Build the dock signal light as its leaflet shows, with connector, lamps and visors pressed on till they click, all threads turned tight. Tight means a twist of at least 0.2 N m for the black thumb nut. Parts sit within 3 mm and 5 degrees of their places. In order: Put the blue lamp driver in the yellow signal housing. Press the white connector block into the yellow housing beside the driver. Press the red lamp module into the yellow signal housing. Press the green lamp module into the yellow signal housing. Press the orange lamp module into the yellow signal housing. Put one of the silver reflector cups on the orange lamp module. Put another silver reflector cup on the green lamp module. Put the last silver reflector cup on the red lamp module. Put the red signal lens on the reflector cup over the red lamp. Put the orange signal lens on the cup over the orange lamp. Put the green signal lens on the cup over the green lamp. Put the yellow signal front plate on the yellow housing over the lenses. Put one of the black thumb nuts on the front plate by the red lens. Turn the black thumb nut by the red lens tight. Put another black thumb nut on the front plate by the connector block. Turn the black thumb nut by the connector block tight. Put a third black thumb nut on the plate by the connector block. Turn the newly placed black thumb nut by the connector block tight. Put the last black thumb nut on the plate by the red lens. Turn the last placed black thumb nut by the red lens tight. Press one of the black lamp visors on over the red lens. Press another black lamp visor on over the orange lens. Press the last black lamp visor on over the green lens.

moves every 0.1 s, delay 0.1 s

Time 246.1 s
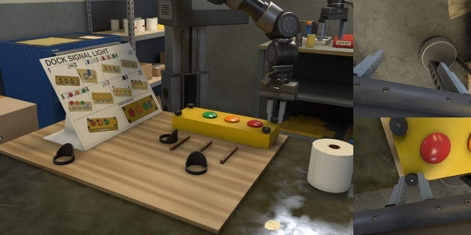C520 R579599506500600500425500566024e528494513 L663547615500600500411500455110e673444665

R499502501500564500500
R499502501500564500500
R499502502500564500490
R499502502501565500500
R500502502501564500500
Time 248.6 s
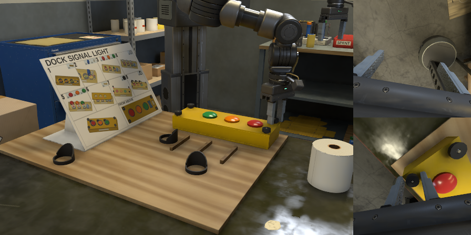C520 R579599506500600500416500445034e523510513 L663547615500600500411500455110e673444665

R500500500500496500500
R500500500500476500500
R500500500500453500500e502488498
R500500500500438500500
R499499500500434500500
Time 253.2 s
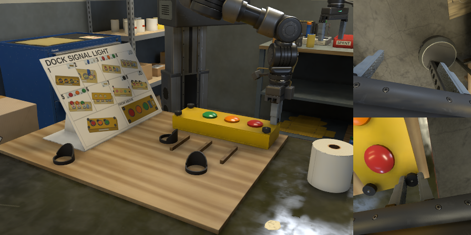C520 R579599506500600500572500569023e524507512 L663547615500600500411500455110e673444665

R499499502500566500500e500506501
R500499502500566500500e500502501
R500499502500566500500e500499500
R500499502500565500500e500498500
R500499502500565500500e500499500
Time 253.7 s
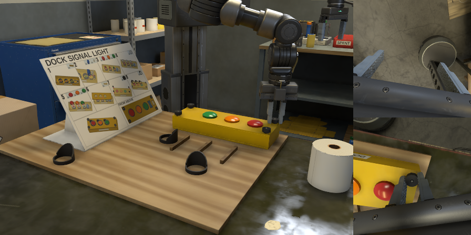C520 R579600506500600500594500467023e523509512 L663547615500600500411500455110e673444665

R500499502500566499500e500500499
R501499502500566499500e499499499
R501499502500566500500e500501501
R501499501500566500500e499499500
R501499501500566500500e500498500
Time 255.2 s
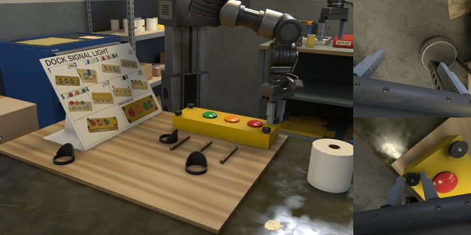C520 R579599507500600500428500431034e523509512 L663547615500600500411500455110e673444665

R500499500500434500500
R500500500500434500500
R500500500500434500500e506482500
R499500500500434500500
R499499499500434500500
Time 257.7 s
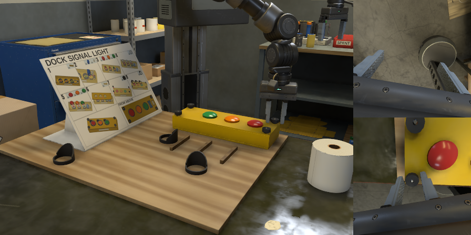C520 R579599507500600500400500508025e531489515 L663547615500600500411500455110e673444665

R500500500500497500500
hold
hold
R500500500500500500490
hold
hold
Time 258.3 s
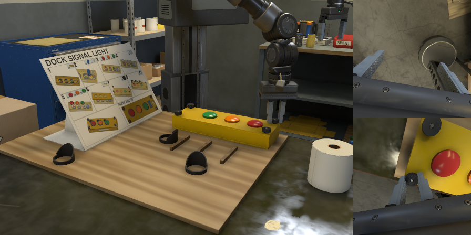C520 R579599507500600500400500501023e532489515 L663547615500600500411500455110e673444665

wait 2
R500500500500525500500
R500500500500549500500
R500500500500565500500
R500500500500565500500
R500500500500566500500
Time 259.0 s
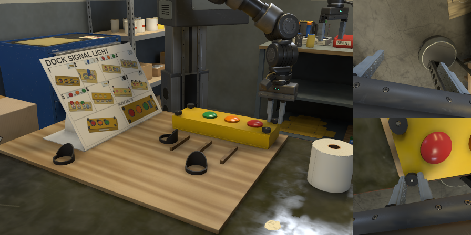C520 R579599507500600500426500567023e529494513 L663547615500600500411500455110e673444665

R500500500500566500500
R499500500500566499500
R499500500500566499500
R499500501500567499500
R499500501500566500500
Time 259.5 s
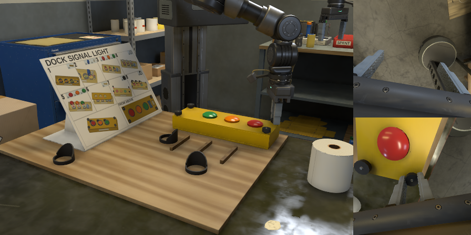C520 R579599506500600500526500597023e525502512 L663547615500600500411500455110e673444665

R499500501500566500500
R499500501500566500500
R499500501500566499500e497512500
R499500502500565499500e498505499
R499500502500566499500e499503499
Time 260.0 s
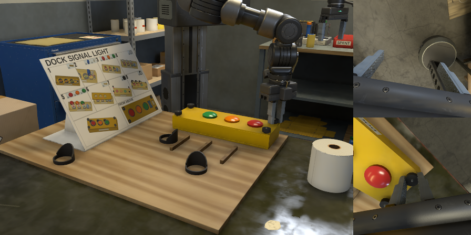C520 R579599506500600499598500521023e523508512 L663547615500600500411500455110e673444665

R500500502501566500500e500501501
R500500502501567499500e500499499
R500500502501565499500
R500500502500566499500e499500499
R501500502500567499500e501500500
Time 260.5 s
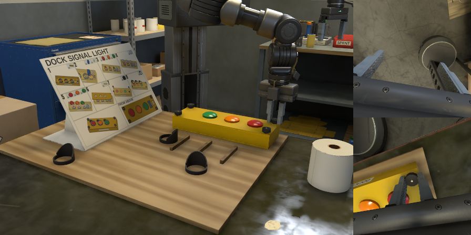C520 R579599506500600500564500423023e523509512 L663547615500600500411500455110e673444665

R501499502500566499500e500497499
R501499501500566499500e499500499
R501499501500566499500e499500499
R501499501500566499500e499499499
R501499501500566499500e499500499
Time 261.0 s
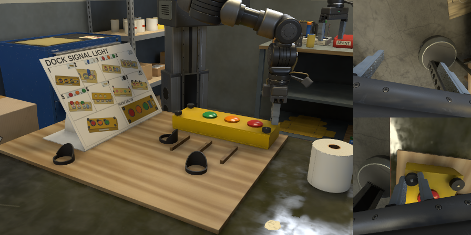C520 R579600507500600500461500408023e523508512 L663547615500600500411500455110e673444665

R501499500500563499511
R501499500500542500500
hold
hold
R499501500500496500500
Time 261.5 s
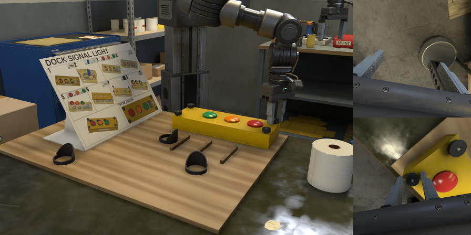C520 R579599507500600500416500446034e523510513 L663547615500600500411500455110e673444665

R499501500500476499500
R500500500500454499500
R500499500499439500500e503484498
R500499500499436500500
R500500500500436500500
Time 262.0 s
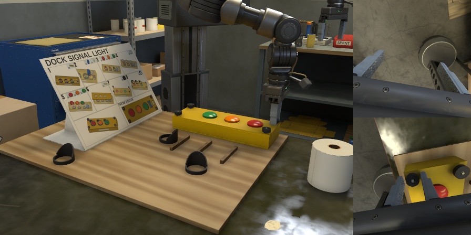C520 R579599507500600500471500404034e524505512 L663547615500600500411500455110e673444665

R500500500500435500500
R500499500500435500500e508481501
R499499500500436500500
R499499500500436500500
R500500500499435500500
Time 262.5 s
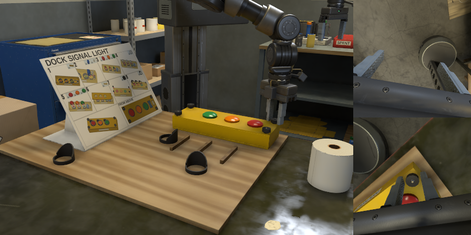C520 R579599507500600500571500429034e527498512 L663547615500600500411500455110e673444665

R500500500499436500500
R500500500500435500500e505492502
R499500500500435500500e501497500
R500500500500435500500e500501500
R500499500500436500500e500501500
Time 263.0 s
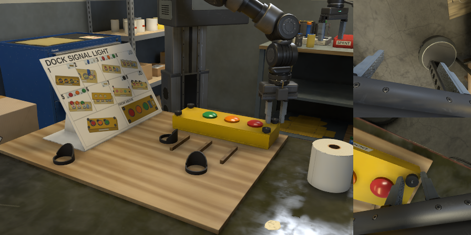C520 R579599507500600500596500528034e528494513 L663547615500600500411500455110e673444665

R500500500500439500482e499504499
R500500500500460500500
R499500500500482500500
hold
R500499501500503500500
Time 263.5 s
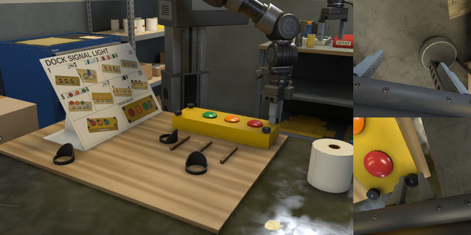C520 R579599506500600500565500576023e528495513 L663547615500600500411500455110e673444666

R500500501500521500500
R500500501500541500490
R500500500500554500500
R500500500500557499500
R500500500500557499500
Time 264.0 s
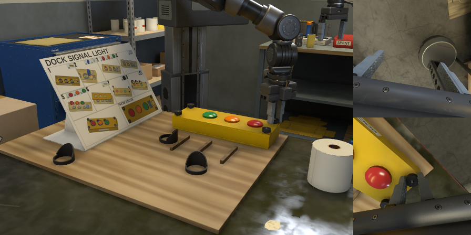C520 R579599507500600500597500524023e526500512 L663547615500600500411500455110e673444666

R500500500500557499500
R500499500500557500500
R500499500500557500500
R500499500500556499500
R500499500500555499500e496510500
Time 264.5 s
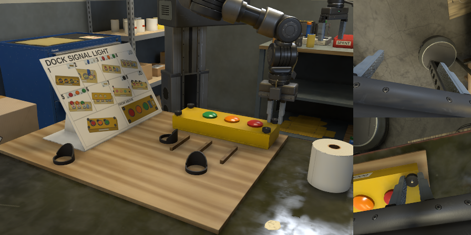C520 R579599507500600500577500436023e524507512 L663547615500600500411500455110e673444666

R500499500500547499500
R499499501500537499500e499502499
R499499501500531499500
R499499501500529500500e499501500
R499499501500529500500e499500500
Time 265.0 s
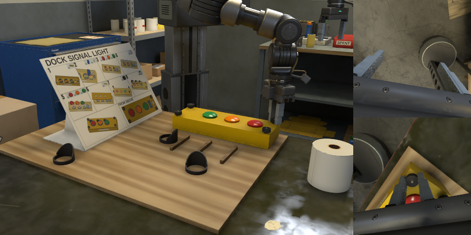C520 R579599506500600500522500403023e523509513 L663548615500600500411500455110e673444665

R499499501500528500500e499496499
R499499501500528500500
R499499501500529500500
R499499501500529500500e499499500
R499499501500528500500
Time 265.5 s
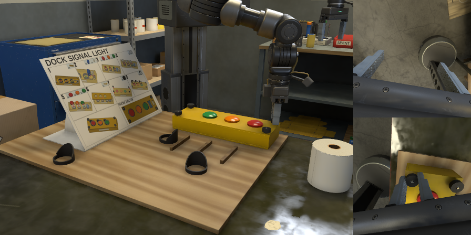C520 R579600506500600500476500403023e523509513 L663547615500600500411500455110e673444666

R499499501500523500500
R499499501500517500500
R500500500500492500500
hold
hold
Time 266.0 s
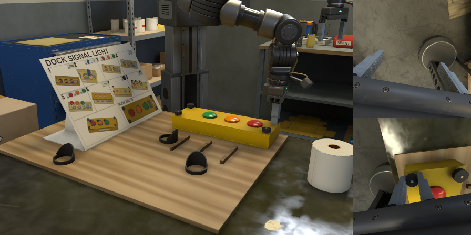C520 R579600506500600500465500406023e523509513 L663547615500600500411500455110e673444665

hold
R500500500500499500500
R500500500500501500500
R500500500500504500500
R500500500500506500511
hold
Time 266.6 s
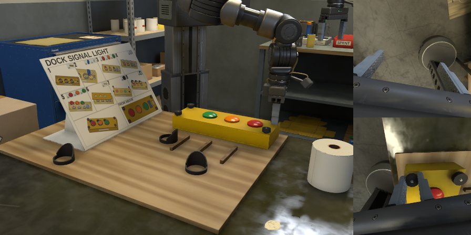C520 R579600506500600500464500407023e523509513 L663547615500600500411500455110e673444665

hold
hold
R499499501
hold
hold
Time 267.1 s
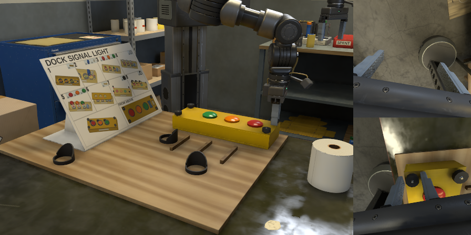C520 R579599507500600500461500408034e523509513 L663547615500600500411500455110e673444665

hold
R498487498500499500500e498485495
R494475494500495500500e494470489
R480472482500484500500e482463481
R463482470500473500500e468471476
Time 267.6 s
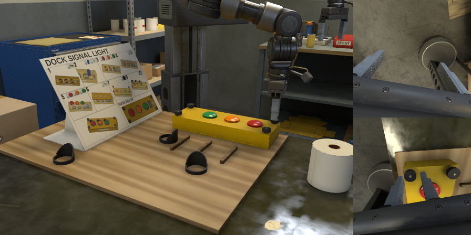C520 R576592504500600500468500405034e520501509 L663548615500600500411500455110e673444665

R449491459500463500500e456478474
R444497454500459500540e452482477
R443499453501457500540
R444499453500456500540
R444499453500456500537
